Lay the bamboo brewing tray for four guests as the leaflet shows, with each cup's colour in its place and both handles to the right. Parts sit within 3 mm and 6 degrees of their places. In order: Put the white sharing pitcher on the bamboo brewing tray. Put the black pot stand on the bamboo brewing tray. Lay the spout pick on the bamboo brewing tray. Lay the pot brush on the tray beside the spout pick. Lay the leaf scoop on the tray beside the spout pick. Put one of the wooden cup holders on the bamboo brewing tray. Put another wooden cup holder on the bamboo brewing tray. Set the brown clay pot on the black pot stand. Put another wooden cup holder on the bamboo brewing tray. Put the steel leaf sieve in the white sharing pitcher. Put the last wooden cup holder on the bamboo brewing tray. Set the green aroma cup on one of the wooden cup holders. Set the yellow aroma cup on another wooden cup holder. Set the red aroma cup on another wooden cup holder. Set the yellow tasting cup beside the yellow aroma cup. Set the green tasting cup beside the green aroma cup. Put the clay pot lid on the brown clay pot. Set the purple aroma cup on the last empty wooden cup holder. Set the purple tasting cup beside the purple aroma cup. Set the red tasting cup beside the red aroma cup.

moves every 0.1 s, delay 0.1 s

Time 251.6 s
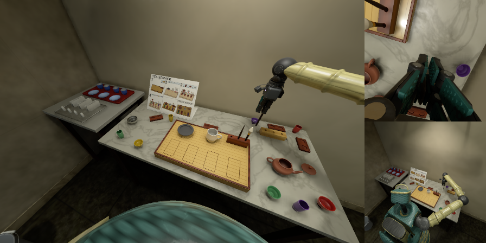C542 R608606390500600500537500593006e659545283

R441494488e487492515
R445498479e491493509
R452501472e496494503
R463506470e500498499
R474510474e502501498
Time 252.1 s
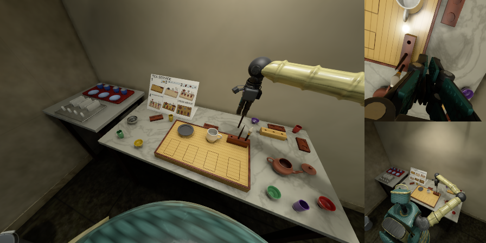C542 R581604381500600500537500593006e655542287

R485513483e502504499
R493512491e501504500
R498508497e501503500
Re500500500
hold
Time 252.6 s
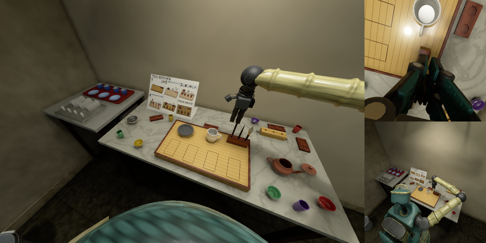C542 R573610373500600500537501593006e656543286

R500499499
hold
R500502500
R499504500
R499505500
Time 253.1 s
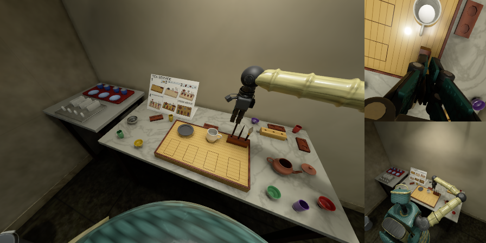C542 R573610373499600500537501593006e656543286

R499505500
R499505500
R499505500e500505502
R499505500e501505501
R500505500e500505502
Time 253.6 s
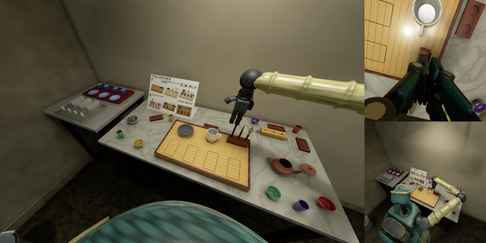C542 R572613373500600500537501593006e656544287

R500505500
R500505500
R500505500
R500505500
R499505500
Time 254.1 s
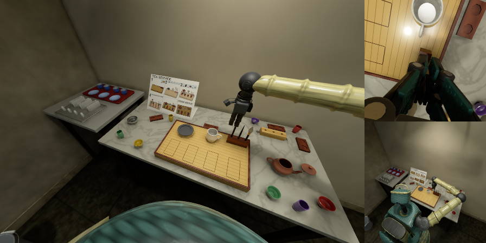C542 R572616373499600499537501593006e656546287

R499505500
R500505500
R500505500
R500505500
R499505500
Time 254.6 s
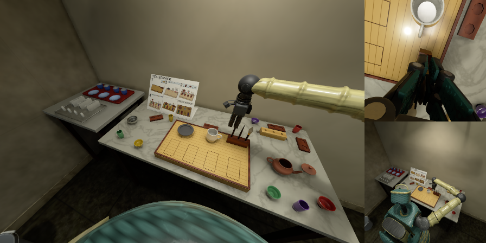C542 R572619373499600500537501593006e656547287

R499505500
R500505500
R500505500
R500505500
hold
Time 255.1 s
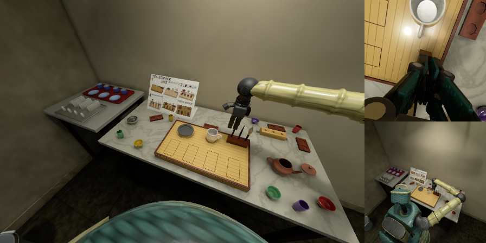C542 R572622373499600499537501593006e656548288

hold
hold
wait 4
R499500500500500499516
Re500503501
hold
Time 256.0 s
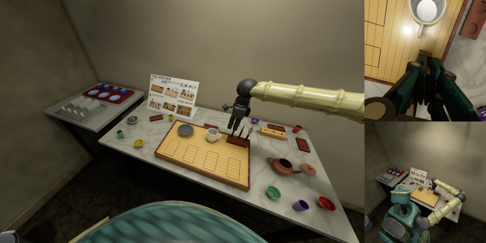C542 R572622373500600500537500593017e656548288

hold
hold
R500500500
hold
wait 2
R499493500
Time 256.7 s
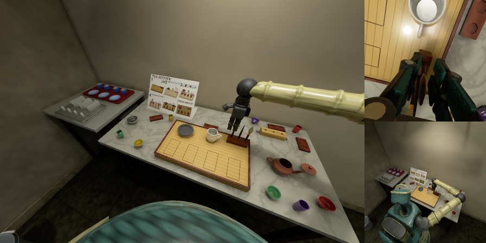C542 R573622373500600500537500593022e656549288

R499486500
R499477500
R499470500e499488497
R498466504e497488499
R495468511e491487506
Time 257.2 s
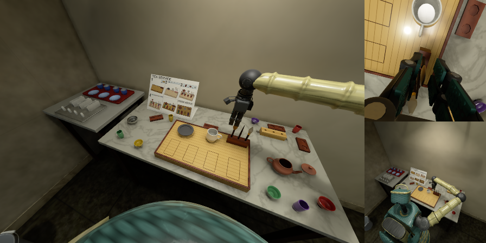C542 R572611373500600500537500593022e656544287

R486479527e481490520
R480493542500500500540e472497533
R477514546e469508538
R479530543e471516536
R482541537e475520531
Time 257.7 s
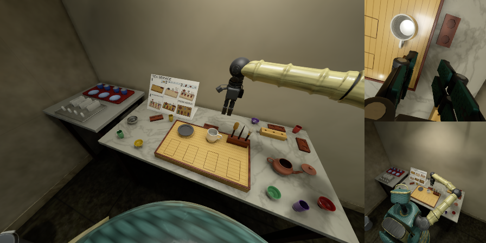C542 R563610394500600499537501593058e641544303

R484547532e478523527
R484550528e480526524
R487549525e481527522
R490543519e485525517
R493536514e489520512
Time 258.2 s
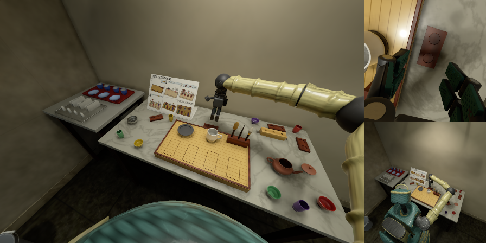C542 R555633407500600498537501593062e631555315

R496526508e494515507
R498517504
R499509501
hold
hold
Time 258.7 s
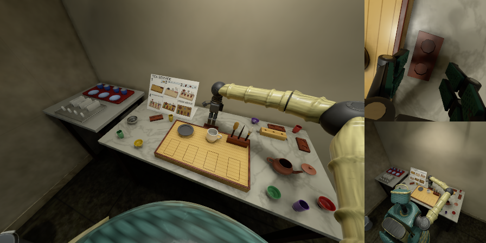C542 R554643411500600499537500593062e628562319

hold
R500505499
R500511499500501500500
R500518499
R500523500e500515502
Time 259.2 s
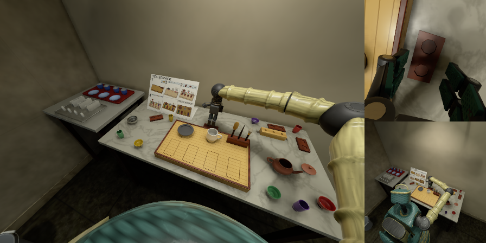C542 R554647411500600500538500593062e628563319

R500522500
R500517500
R499513499
R499513499
R499512500
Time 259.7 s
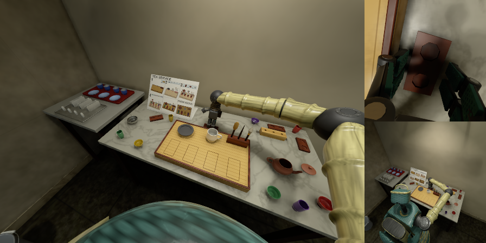C542 R554657410500600500538500593062e627568320

R500509501
R500504500
hold
hold
hold
R500500500500500500483
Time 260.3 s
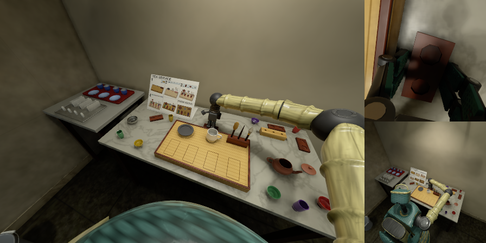C542 R554660410500600500538500593062e627570320

hold
hold
hold
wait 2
R500494500e501502500
R500487500
